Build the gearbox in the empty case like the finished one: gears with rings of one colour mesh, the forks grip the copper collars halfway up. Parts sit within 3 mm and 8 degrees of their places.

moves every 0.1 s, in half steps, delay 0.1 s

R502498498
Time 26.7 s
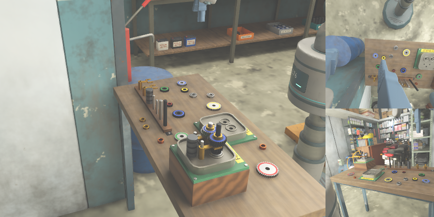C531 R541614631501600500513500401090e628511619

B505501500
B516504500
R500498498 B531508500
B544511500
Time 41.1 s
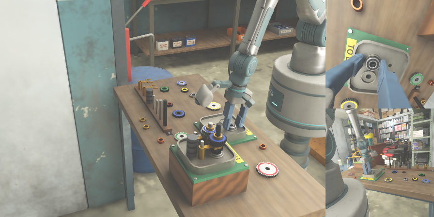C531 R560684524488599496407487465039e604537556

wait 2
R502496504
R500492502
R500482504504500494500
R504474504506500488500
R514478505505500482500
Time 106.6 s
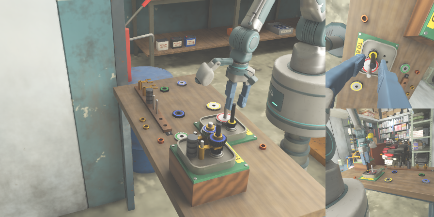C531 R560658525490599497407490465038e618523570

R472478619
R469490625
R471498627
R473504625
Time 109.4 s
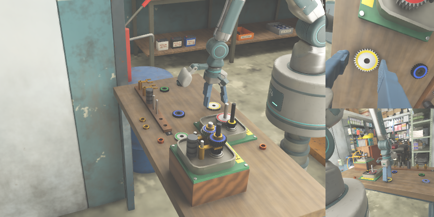C531 R548691573492600497407491465073e589539584

R504512502
hold
hold
R502500502500500500486
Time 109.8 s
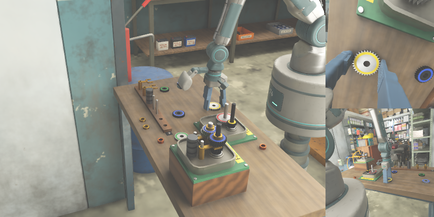C531 R548693573491600497407491465066e588540584

hold
hold
hold
hold
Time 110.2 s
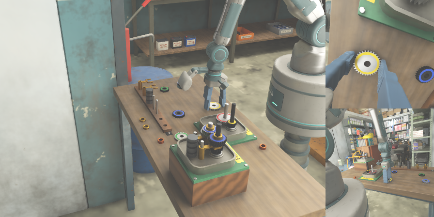C531 R548693574492600497407492465060e588540584

hold
R500490498
R500474496
R504448490500500500500
R505426478
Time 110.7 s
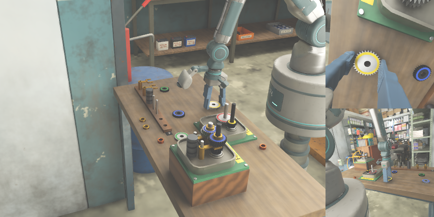C531 R548689573492600497407491465060e591537584

R502412454
R503410430
R505416414
R507424408
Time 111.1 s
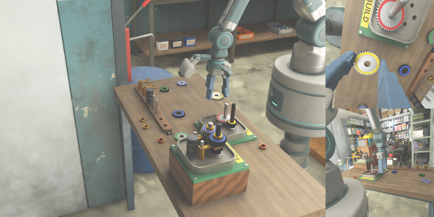C531 R549671560492600497407491465060e604528580

R505434414
R505446426
R504466448
R503484468
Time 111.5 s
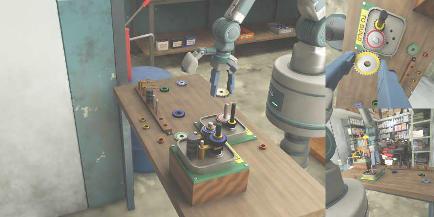C531 R550661545491600498407491465060e611525576

R501494486
hold
R502496502
hold
hold
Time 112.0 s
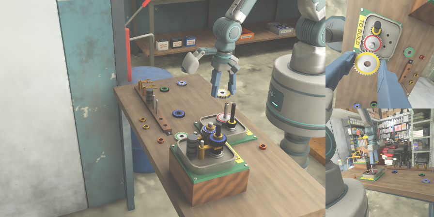C531 R550661543492600497407491465060e611525575

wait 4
R502496504
hold
hold
hold
R504498496
R506502490
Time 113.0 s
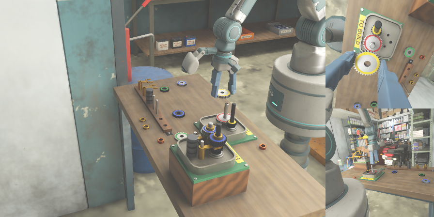C531 R550661543492600497407491465060e611525575

R509504480
R513506474
R515506469
R513506472
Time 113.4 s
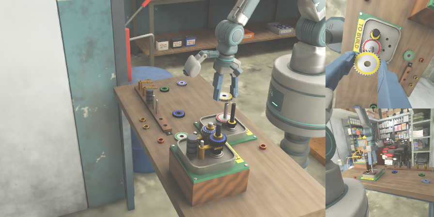C531 R552663538492600497407491465060e611526572

R509504478
R507502486
R506502494
R504504500
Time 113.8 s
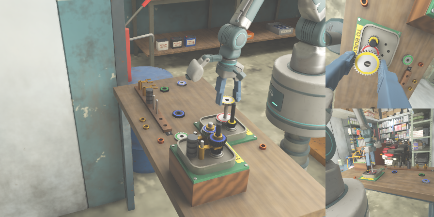C531 R553664534491600497407491465060e611527570

R502508502
R502512502
R502520502
R502530504
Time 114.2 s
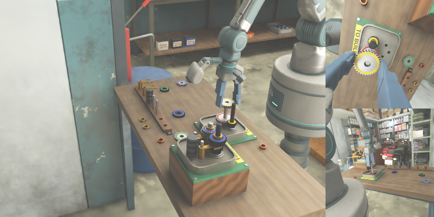C531 R554667534492600497407491465060e609529568

R500544504
R500552502
R502548502
R502536502
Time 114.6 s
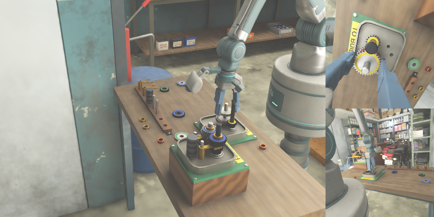C531 R553678534492600497407491465060e603534565

R502520502
R502508502
R502500504
R502500504500500502510
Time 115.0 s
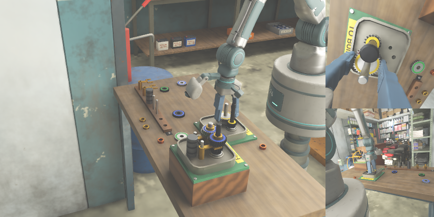C531 R553681534492600497407491465060e601536564

R502500502500500502505
hold
hold
hold
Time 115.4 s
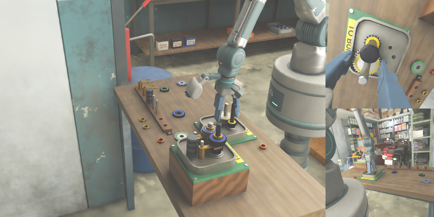C531 R553681534491600497407491465065e601536563

hold
R500498502
R500494502
R498482502
R500464502
R502438502
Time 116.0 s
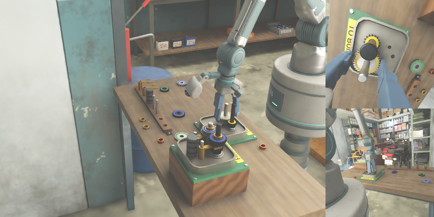C531 R553678534491600497407491465065e603534565

R504416500500500500469
R512394494
R523390481
R550408454
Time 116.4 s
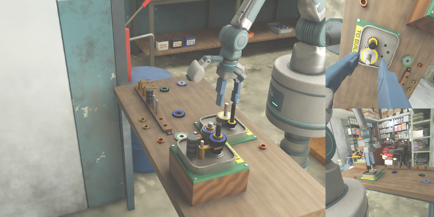C531 R556656531491600497407490465034e615525571

R573436429500500498500
R591468413
R595496410
R591532415
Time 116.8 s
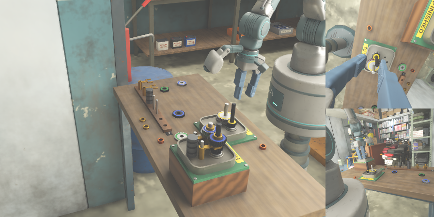C531 R572650516491600498407491465034e626521567

R581562423498500498500
R564594442
R545612460
R527618479
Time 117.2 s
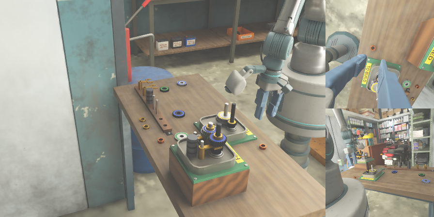C531 R585667504491600498407491465034e624528553

R516608489
R508580498
R504550500
R502520502
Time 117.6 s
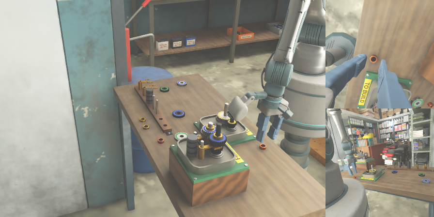C531 R587685502492600497407491465034e619537543

hold
R502498502
hold
hold
R502508504
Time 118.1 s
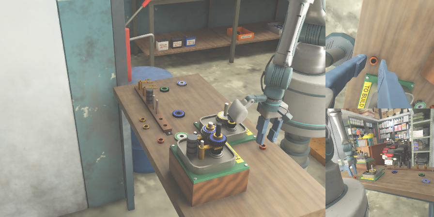C531 R587686502492600497407491465034e618538542

R502520506
R504532508
R504532506500500498495
R504522504
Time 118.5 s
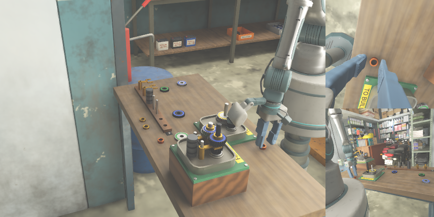C531 R587691503492600497407491465034e616542540

R502512502500500500500
hold
hold
hold
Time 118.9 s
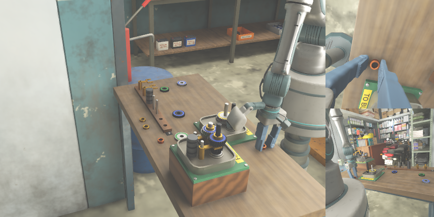C531 R587693503492600497407492465029e615543539

R502502502500500500486
hold
hold
hold
hold
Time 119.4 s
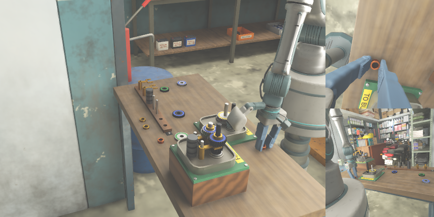C531 R587693503492600497407492465022e616543539

hold
R502486502498500500490
R502466502
R502430502
R500400506
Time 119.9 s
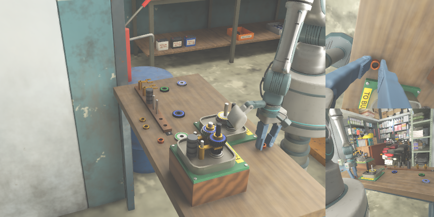C531 R587689503492600497407491465022e618538542

R496374508
R490366512
R477368525
R460384544
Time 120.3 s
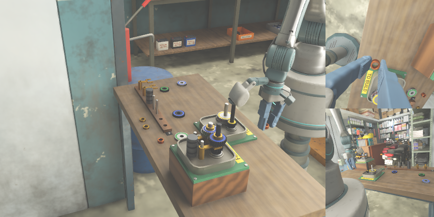C531 R586664505492600496407491465022e627525558

R434428568
R415472587
R409498593502500500500
R417502585
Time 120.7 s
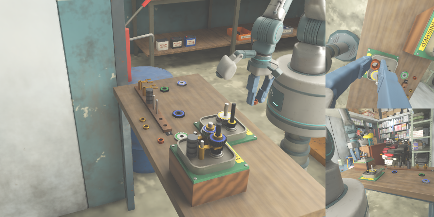C531 R571652518493600496407492465022e624521569

R442508562
R465512537
R487508517
R496502508
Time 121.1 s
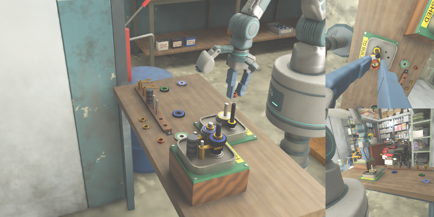C531 R561654529493600497407492465022e619522571

hold
hold
hold
hold
hold
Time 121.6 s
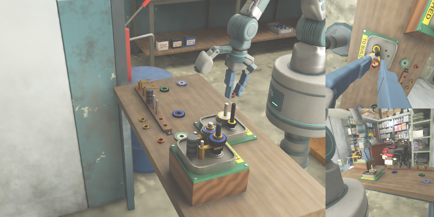C531 R560654529492600497407492465022e619522571

R504502496
R506506492
R505510486500500502500
R507510484
R507510484
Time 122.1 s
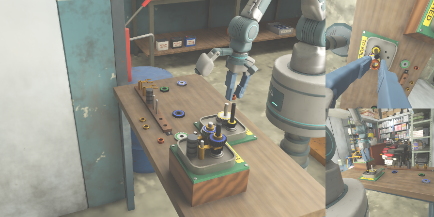C531 R561656527492600497407491465022e619523569

R506508488
R502506494
R502506500
R502508502
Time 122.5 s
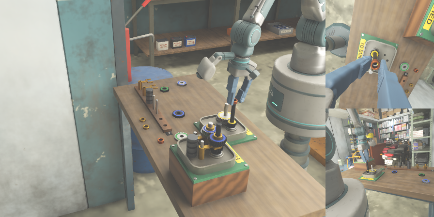C531 R562658524492600497407491465022e618524567

R502512504
R502518502
R502528502
R502540502
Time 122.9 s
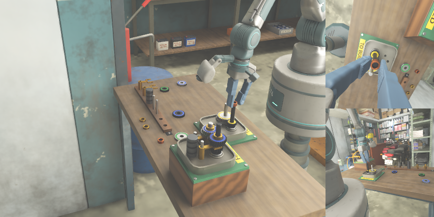C531 R562662524492600497407491465022e615526566

R502548504
R502552504
R502552502
R502542502
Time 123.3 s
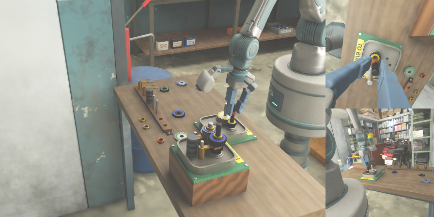C531 R562672524492600497407491465022e610531561

R502532502
R500518502
R500512502
R500502502500500502500
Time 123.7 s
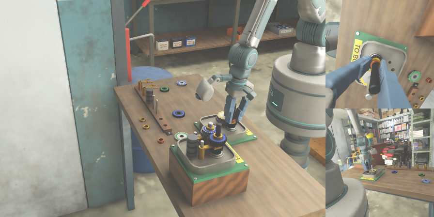C531 R562678524492600497407491465022e607534559

R500502502500500502510
R500502502500500502506
hold
hold
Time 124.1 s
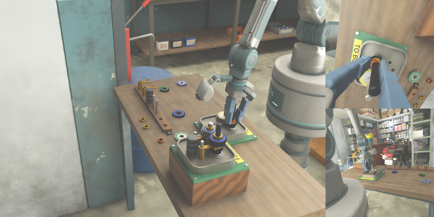C531 R562678524491600497407491465032e607534559

hold
R502502502
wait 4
R500500502
R498496500
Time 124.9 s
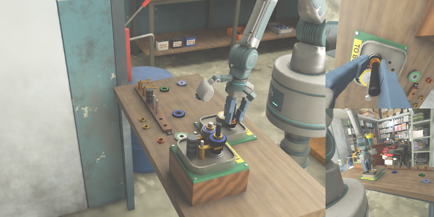C531 R562678524491600497407491465028e607534559

R498484500
R502468502
R504442502
R502420502
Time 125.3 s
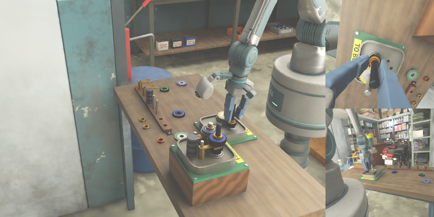C531 R562673524491600497407491465028e610531561

R494402500
R480400499500500500506
R442428494500504498500
R401462488500510498500
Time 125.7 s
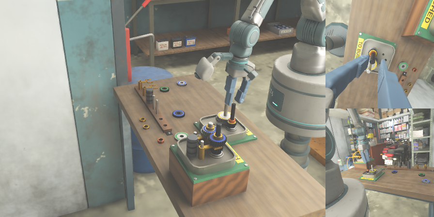C531 R557654523491600497407490466028e616525568

R375490483500514498500
R371498483500518500500
R375498485500520502500
R375496485500520502500
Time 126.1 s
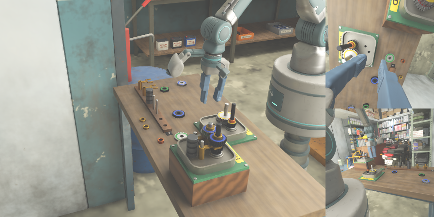C531 R531654519492600498403492477034e602535563

R375498485500520502500
R375502483498520502500
R383522484498518502500
R397546488498516502500
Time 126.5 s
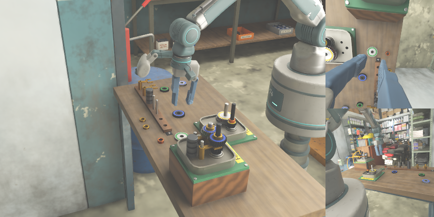C531 R503656514493600499401493492034e586552559

R426582491500514502500
R454606494500512504500
R480614497
R492600500
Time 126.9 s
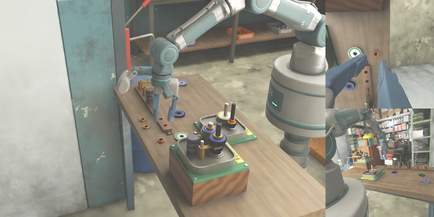C531 R494674513492600500400492498034e576572555

R498574502498500502500
R500546502
R502518500
hold
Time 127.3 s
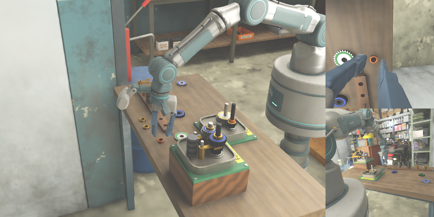C531 R493686513492600500400492498034e574578554

R502496502
hold
hold
R502498502
